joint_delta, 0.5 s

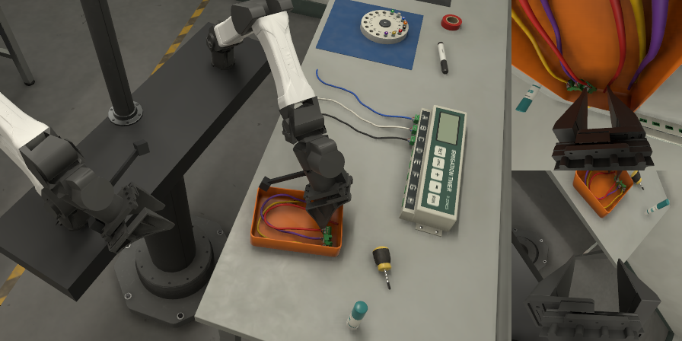R joints -7 -62 163 42 69 117, 258 -228 133, 60 28 -75, 75 -52 41, 75. L joints 35 45 82 19 105 52, 523 -9 29, 60 -10 -80, -27 91 -32, 35. Camera 663 -585 966, -29 53 -80, 86 50 2

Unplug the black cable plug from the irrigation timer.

L505426568472527446500
